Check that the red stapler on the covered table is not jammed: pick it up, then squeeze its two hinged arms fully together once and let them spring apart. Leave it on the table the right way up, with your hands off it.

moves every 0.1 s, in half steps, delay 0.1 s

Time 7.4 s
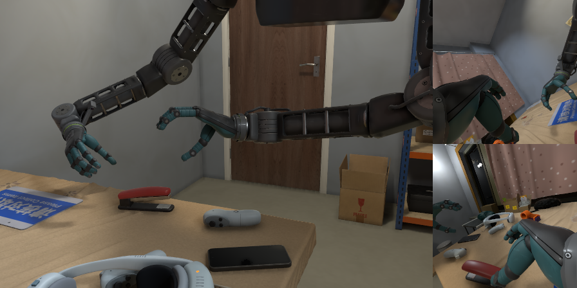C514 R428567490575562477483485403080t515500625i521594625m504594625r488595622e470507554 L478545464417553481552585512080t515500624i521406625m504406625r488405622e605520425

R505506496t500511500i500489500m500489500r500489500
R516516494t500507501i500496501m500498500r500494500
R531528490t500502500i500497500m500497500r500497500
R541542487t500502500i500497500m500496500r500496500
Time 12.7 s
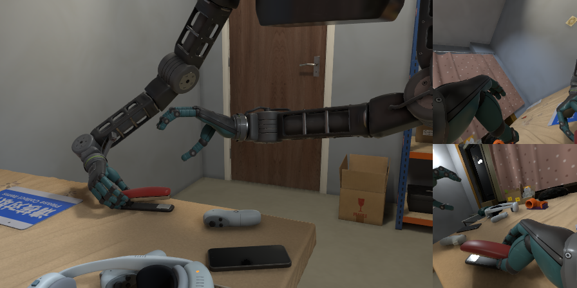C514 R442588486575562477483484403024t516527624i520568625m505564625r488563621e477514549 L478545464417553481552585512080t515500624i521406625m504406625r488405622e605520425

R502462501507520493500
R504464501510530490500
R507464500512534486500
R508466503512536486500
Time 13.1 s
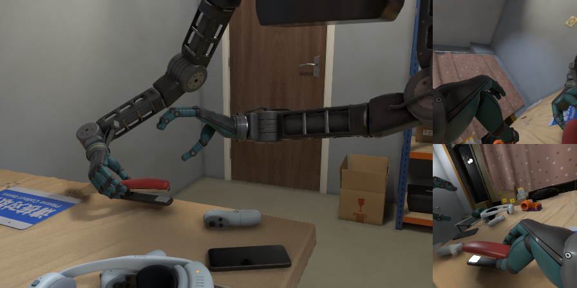C514 R443580486574560469468492406024t516527624i520568625m505563625r488563621e485514560 L478545464417553481552585512080t515500624i521406625m504406625r488405622e605520425

R509464501512536486500t502534486m500491496r500497499
R512466501512536486500
R514466500512534486500
R514468500512534486500
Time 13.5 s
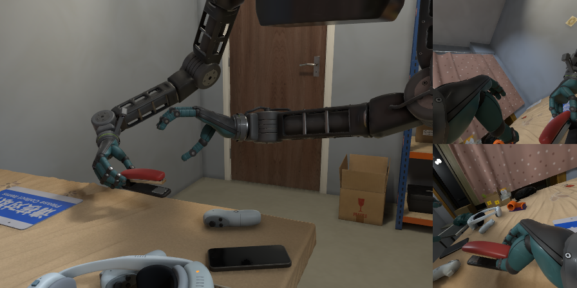C514 R445573486570557457445504416024t516527624i520569625m504563625r488563621e495512571 L478545464417553481552585512080t515500624i521406625m504406625r488405622e605520425

R514468500514536487500
R517468500512536486500e540476547
R518468498512536486500
R521470498512534486500t501533486
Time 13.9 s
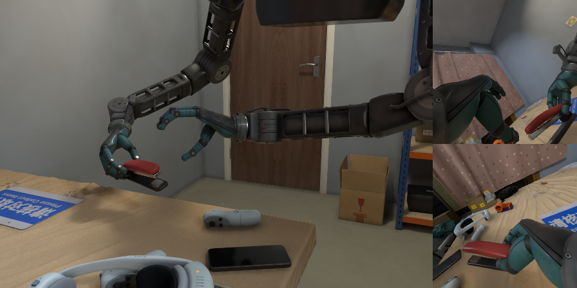C514 R448567485563556446427516433024t516527624i520569625m504563625r487563621e504507580 L479545464417553481552585512080t515500624i521406625m504406625r488405622e605521425

R522470496512534486500 L500500500
R524470497512534486500
R524470497512536486500
R525470495512536486500
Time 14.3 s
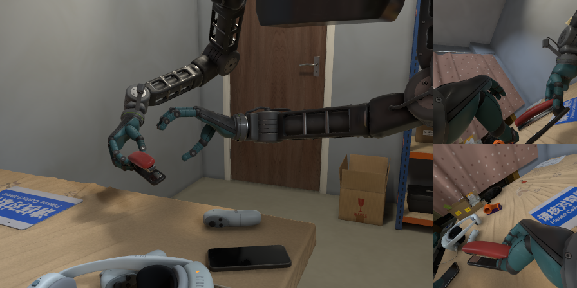C514 R452561484553556437416529454024t516528624i520569625m504564625r487563621e511501587 L479545464417553481552585512080t515500624i521406625m504406625r488405622e605521425

R528472495512534486500
R523476494510528490500
R517482497506522492500
R508490498503512495500
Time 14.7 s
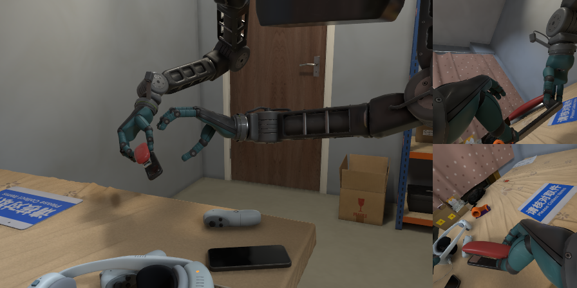C514 R457556483543558431411538476024t516528624i520569625m504564625r487563621e521501587 L479545464417553481552585512080t515500624i521406625m504406625r488405622e605521425

hold
Rt500533487i500479493m500491497
hold
hold
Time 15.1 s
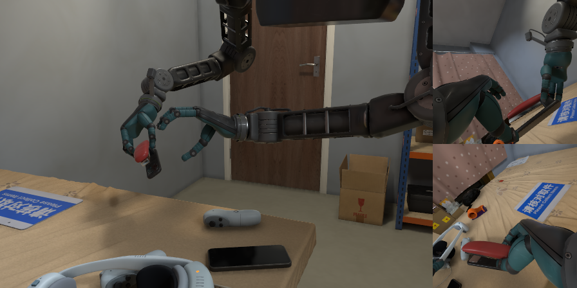C514 R457555483542558430411540480024t515528624i520569625m504564625r487564621e522502587 L478545464417553481552585512080t515500624i521406625m504406625r488405622e605521425

L485510497504500498500t500496501i500503501m500501500r500503500
L467520492507500497500t500489501i500506501m500503500
L448530488509498494500t500495500i500503500m500501500
L439536487511498495500t500489500i500506500m500503500
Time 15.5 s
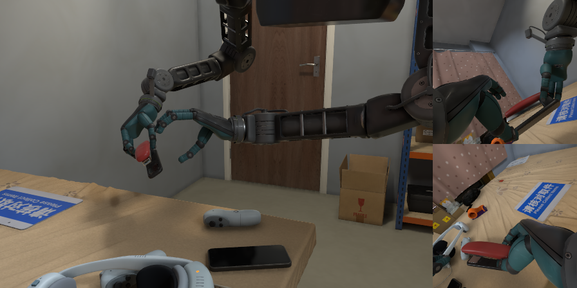C514 R458555483542558430411540479024t515527624i521569625m504564625r487564621e522502587 L474548464418555483553584514070t515494625i521410626m504407625r488408622e600521427

L446534490t500505500i500498500m500501500
L461526493t500506500i500498500
L481514496501500498500
hold
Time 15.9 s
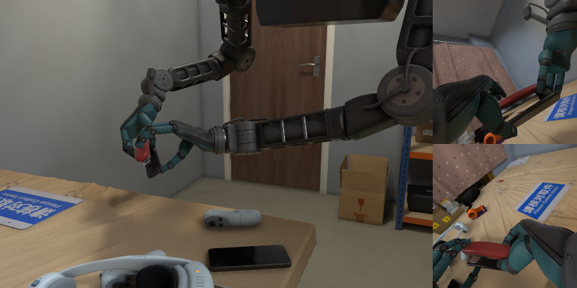C514 R457555483542558430411540479024t515527624i521569625m504564625r487564621e522502587 L465554462419557484554582518072t515496625i521409626m504408625r488408622e593520430

hold
hold
Lt500497500i500503500m500505500r500505500
hold
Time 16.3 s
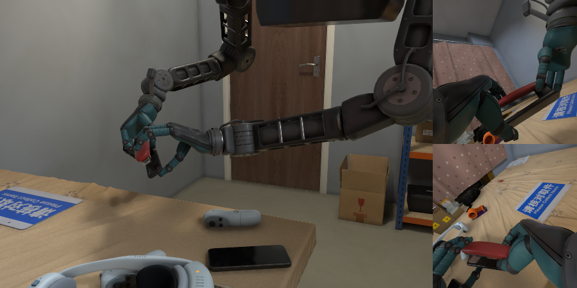C514 R457555483542558430411540479024t515527624i521569625m504564625r487564621e522502587 L464554462419557485555582518073t515497625i521410626m504409625r488409622e593520430

Lt500497500i500504500m500505500r500505500
Lt500497500i500504500m500505500r500505500
Lt500497500m500505500r500505500
Lt500497500i500504500m500505500r500505500
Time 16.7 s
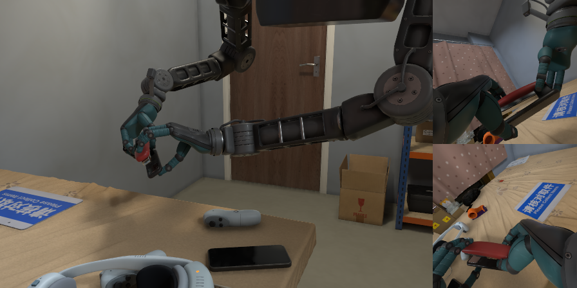C514 R457555483542558430411540479024t515527624i521569625m504564625r487564621e522502587 L464554462419557485555582518063t515493625i521415626m504416625r488416622e593520430

Lt500497500i500504500m500505500r500505500
Lt500497500i500504500m500505500r500505500
Lt500497500i500504500m500502500r500505500
Lt500501500i500505500m500500499r500505500
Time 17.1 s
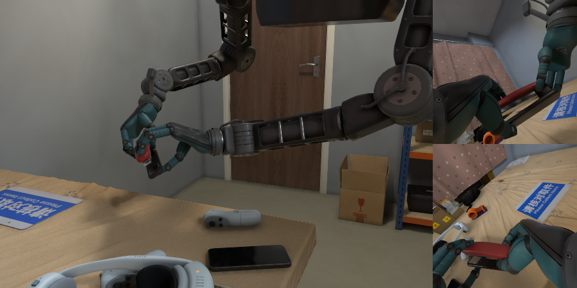C514 R457556483542558430411540479024t515527624i521569625m504564625r487564621e522502587 L464554462419557485555582518057t515491625i521419626m504420626r488422622e593520430

Li500505500m500499500r500505500
Lt500493499i500503499m500503499r500501500
Lt501477497i500508498m500507499r500502500
Lt502465494i500515497m500510498r500504499
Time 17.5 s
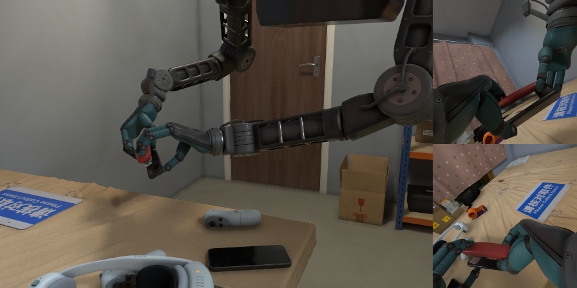C514 R458555483542558430411540479024t514527624i521568625m504564625r487564621e522502587 L464554462419557484555582518050t515487624i521422625m504422625r488425622e593520430

Lt502468493i500517497m500509498r500505499
Rt503532487m501490496r500496499 Lt503472492i499523495m500514497r500505499
Li499524495m500516497
Lt504472492
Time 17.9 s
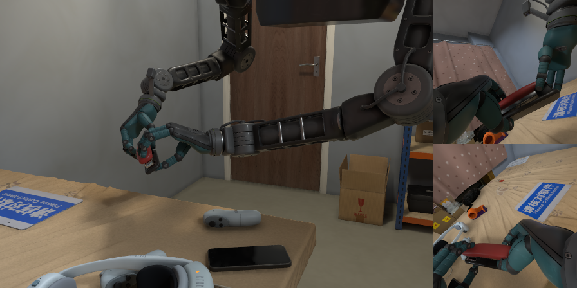C514 R457555483542558430411540479024t515528624i521568625m504564625r487564621e522501587 L464554461419557484555582518038t515480624i520427625m504428625r487429621e593520430

Lt504470491m501512497r500503500
Lt502476494i500515497m501508498r500501500
Lt501491498i500505499m500502499
Lt500501500i500499500m499499500r500498500
Lt500503500i500497500m500497500r500496500
Lt500504500i500495500m500495500r500494500
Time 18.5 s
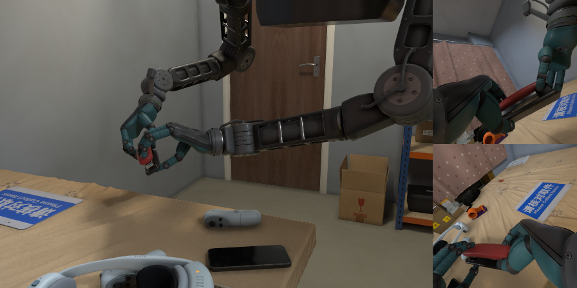C514 R457555483542558430411540479024t515527624i521568625m504564625r487564621e522501587 L464554462419557485555582518046t515486625i520424626m503426625r487428621e593520430

Lt500512500i500484500m501487500r500480500
Lt500514499i500481499m501483499r501480500
Lt500513499i501484499m501482499r500483499
Lt500504500i501497500m500493500r500495500
